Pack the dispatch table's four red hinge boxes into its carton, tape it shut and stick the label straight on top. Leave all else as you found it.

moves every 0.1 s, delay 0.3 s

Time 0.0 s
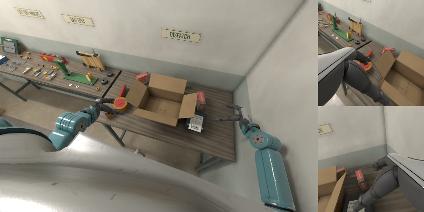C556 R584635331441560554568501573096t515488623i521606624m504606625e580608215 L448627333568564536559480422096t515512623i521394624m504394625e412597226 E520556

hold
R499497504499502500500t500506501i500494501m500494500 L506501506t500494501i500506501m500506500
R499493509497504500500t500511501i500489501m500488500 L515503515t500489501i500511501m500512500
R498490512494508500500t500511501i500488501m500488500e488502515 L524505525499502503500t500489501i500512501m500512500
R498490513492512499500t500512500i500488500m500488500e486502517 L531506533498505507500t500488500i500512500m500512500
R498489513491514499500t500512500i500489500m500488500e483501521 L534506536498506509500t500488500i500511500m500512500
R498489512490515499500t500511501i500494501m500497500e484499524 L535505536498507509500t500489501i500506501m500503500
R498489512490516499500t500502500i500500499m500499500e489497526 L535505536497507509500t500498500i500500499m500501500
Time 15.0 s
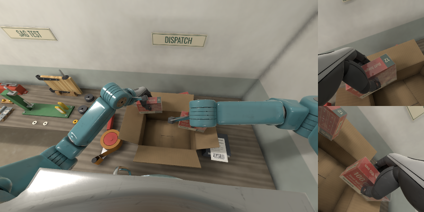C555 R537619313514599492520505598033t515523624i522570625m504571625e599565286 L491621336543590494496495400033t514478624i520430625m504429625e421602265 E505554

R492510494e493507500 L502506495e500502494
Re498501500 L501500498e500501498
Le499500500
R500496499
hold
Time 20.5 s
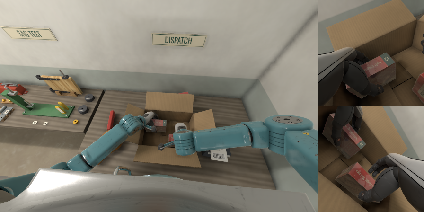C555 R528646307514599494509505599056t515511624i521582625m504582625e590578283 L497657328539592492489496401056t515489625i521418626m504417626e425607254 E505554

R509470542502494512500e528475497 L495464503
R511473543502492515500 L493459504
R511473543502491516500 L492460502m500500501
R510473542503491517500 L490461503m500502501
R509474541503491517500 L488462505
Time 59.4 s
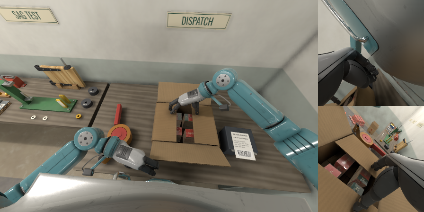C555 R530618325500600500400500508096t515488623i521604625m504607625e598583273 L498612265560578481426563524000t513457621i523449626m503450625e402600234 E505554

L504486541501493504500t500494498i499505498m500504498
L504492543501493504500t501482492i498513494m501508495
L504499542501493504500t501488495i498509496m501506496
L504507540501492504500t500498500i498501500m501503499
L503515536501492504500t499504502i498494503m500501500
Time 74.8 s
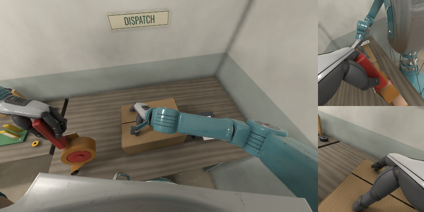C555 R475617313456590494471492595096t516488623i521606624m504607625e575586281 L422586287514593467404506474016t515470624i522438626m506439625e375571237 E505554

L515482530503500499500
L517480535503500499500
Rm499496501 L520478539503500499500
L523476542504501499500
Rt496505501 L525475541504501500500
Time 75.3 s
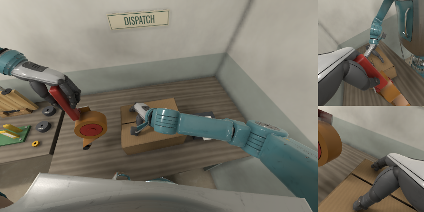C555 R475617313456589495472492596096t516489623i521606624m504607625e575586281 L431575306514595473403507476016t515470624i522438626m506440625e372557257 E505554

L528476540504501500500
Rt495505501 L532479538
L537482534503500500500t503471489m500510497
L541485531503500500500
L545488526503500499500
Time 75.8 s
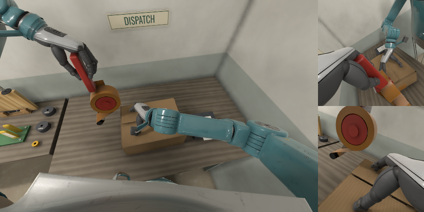C555 R475617313456589495472492596096t516489622i521606624m504606625e575586281 L444563327513597478403508478016t515470624i522438626m506440625e388559283 E505554

L548491522502500499500
Rt495505500m498497501 L551495517
Rt494505500 L552498514
L552499510
Rt494505501 L552499507
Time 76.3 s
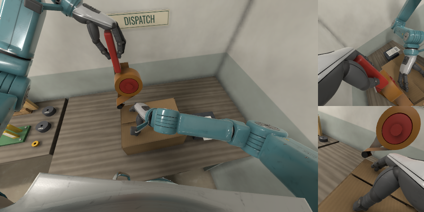C555 R475617313456589495472492596096t516489623i521606624m504606625e575586281 L467556343513597481403509479016t514470624i522438626m506439626e407553301 E505554

L553500503i499519493m500511495
Rm499497500 L553500499
L553500494
L552500489t505471489i496518493
Rt495504500 L551502485
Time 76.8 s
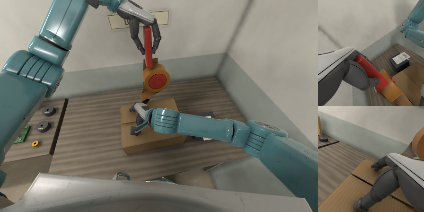C555 R474617313455589495472492596096t515489623i521606624m504606626e575586281 L495556347513597482403509479016t514470624i523438626m506439626e427550308 E505554

L549502482e527498500
L548501480e527497499
L548501479e530497498
Rt495505501 L547507479e527497497
L543513479t507471489m498512494e518494498
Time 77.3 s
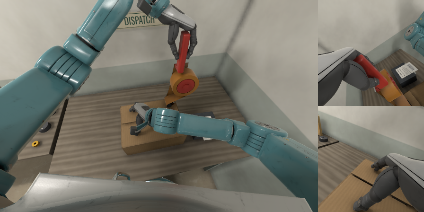C555 R474617313456589494472492596096t516490623i521606624m504606625e575586281 L523557341513598482403509479016t514470624i524439626m507439626e444549310 E505554

Rt494505501m498497501 L527523484e505500499
L512532490e497512499
Rt494504500 L502530496
L499521498
L499509500
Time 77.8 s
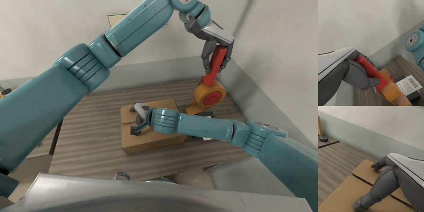C555 R474617313455589494472492596096t516490623i521606624m504606625e575586281 L545562331513598482403509479016t514470624i524439626m506439626e456547309 E505554

Rm498497501
L499499501
hold
hold
hold
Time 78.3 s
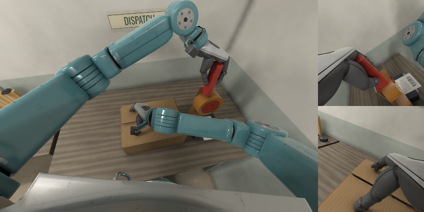C555 R474617313455589494472492596096t515490623i521606624m504607625e575586281 L547573328513597482403509479016t515470624i524439626m506439625e454553308 E505554

Rm499497501
hold
hold
hold
Rt494504500
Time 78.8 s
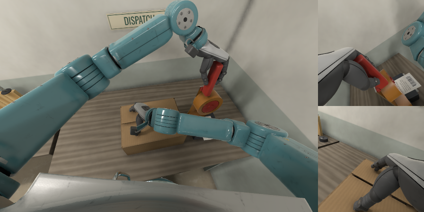C555 R474617313455589495472492596096t515490623i521606624m504607625e575586281 L546573328513597482403509479016t515470624i524439626m506439625e454553308 E505554

hold
hold
Rm499497501
hold
hold
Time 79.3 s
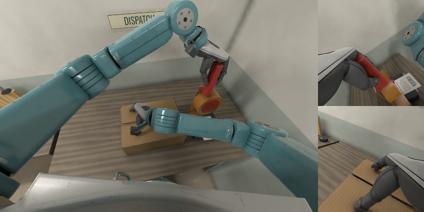C555 R474617313455589495472492596096t515490622i521606624m504607625e575586281 L546573328513597482403509479016t515470624i524439626m506439625e454553308 E505554

hold
hold
hold
hold
Rm498496501
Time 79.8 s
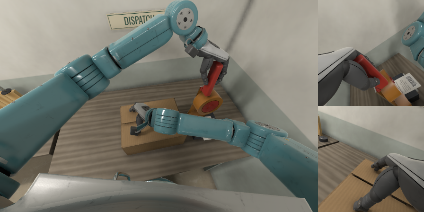C555 R474617313455589495472492596096t516490622i521606624m504607625e575586281 L546573328513597482403509479016t515470624i524439626m506439625e454553308 E505554

hold
hold
Rt495504500
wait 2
L494501500502500500500
Rm499496501 L484504499504500500500
L479505499504500501500
L480504500502500503500i497519492m500510495
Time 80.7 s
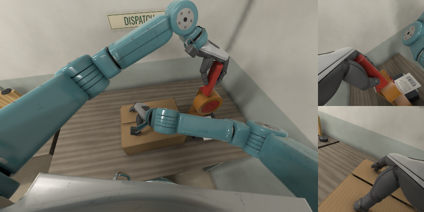C555 R474617313455589495472492596096t515490622i521606624m504607625e575586281 L546573328513597482403509479016t515470624i524439626m506439625e454553308 E505554

Rt496503500 L487503500500500508500
L495502500498500513500
L500501500497500515500
L501500501497500516500e523475501
L499500501497500515500e521471501
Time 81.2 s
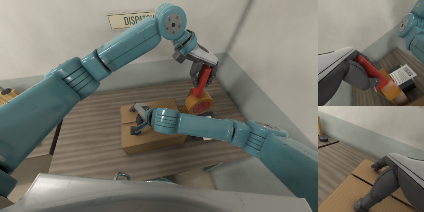C555 R475617313456589495472492596096t515490622i521606624m504606626e575586281 L538576328507599487402504479016t515470625i524439626m506440625e447554309 E505554

Rm498497500 L497501501497500514500e517474499
L497501500498500511500t505475490i496522491m499516494
L497500500
Lt504478491i496525490m499519492
Rm498496501
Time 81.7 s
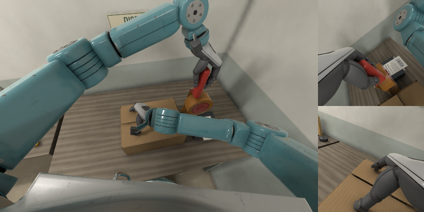C555 R474617313455589495472492596096t516490622i521606624m504606626e575586281 L537576328484597482404480480017t516467624i524435626m507434626e456542309 E505554

Rt496503500
hold
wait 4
L493490500500500503500e497485501
L488480499500500502500e490478503
Rm497496501 L486475498500499500500e487481503
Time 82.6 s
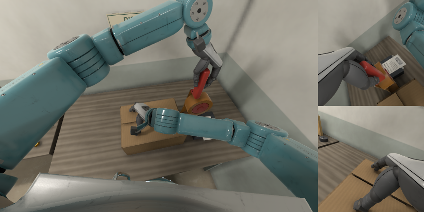C555 R474617313455589494472492596096t516490622i521606624m504607625e575586281 L537576328482597482404478480017t516467624i522435626m507434626e457541309 E505554

L487478497500499499500e487488502
L489482497500500495500e483496502
L490488496501500492500t503478492e478503502
L489488496502500489500
L487486496502500488500t503476491i499522492
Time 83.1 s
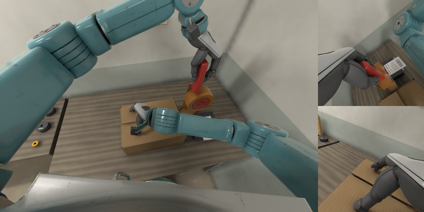C555 R474617313455589494472492596096t516490622i521606624m504606625e575586281 L534567327487598483404484479017t516467624i522435626m507434626e450536311 E505554

L482487496502500490500t503474490m498514494e471514498
Rt497503500m498496501 L478491495501500492500
L474498495501500494500
L472504495501500494500
Rm499496501 L471505495501500494500
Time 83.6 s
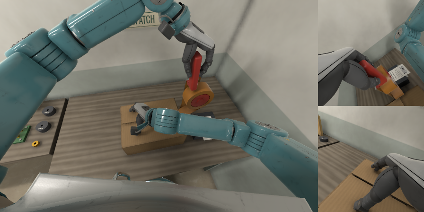C555 R474617313455589494471492595096t515490622i521606624m504607625e575586281 L528561325507599488402505479016t517470625i523439626m507438626e436541311 E505554

L470504495500500495500
L470505495500500496500
L471507495500500497500
Rm500498500 L476507496500501497500
L481507497500501498500
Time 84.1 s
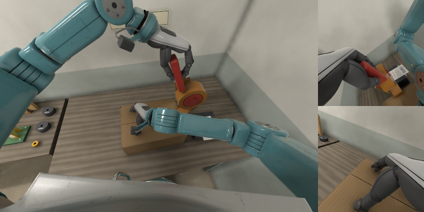C555 R475618313456589494472493596096t516491622i521606624m503605626e575586281 L514561322521597490404518479016t516470624i524439626m506438626e418549306 E505554

Rm500499500 L489506498
Rm501499500
L500504501
hold
Rm500500501
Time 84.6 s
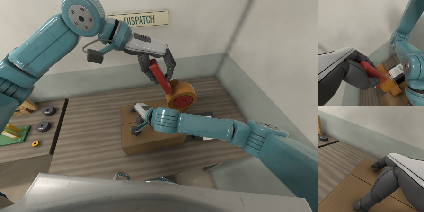C555 R475618313456590494472493596096t516491622i521606624m503605625e575586281 L503562319528596492406526480016t516470624i524439626m506438626e405554300 E505554

hold
hold
Rm500501500
hold
Rm500501499
Rm500501499
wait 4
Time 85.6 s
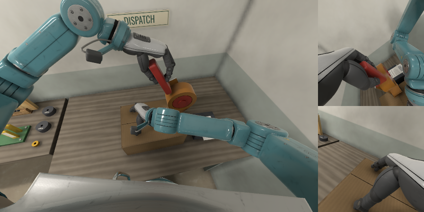C555 R475618313456590493472493596096t516491622i521606624m504606625e575586281 L503562319528596492406526480016t516470624i524439626m506438626e405554299 E505554

hold
Lt502473490i497519492
hold
hold
hold
hold
hold
Rt495502500
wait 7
Le506505502
Le512516502
Le517522501
Le520524500
Le520522500
hold
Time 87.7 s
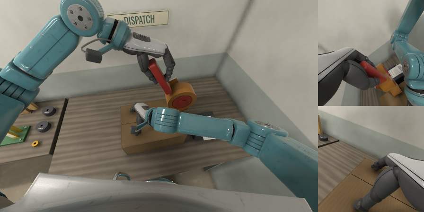C555 R475618313456590493472494596096t516491622i521606624m504606625e575586281 L503562319528596492406526480016t515470624i523439626m506438626e407557300 E505554

hold
hold
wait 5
R499495496503498500500t497507504i500496501m500498500 L496505500499500501500
R500486490504496500500t498517503i500490501m500492500 L491505499
R502486487506490501500t501517502i500485501m500487500 L488506498500500500500
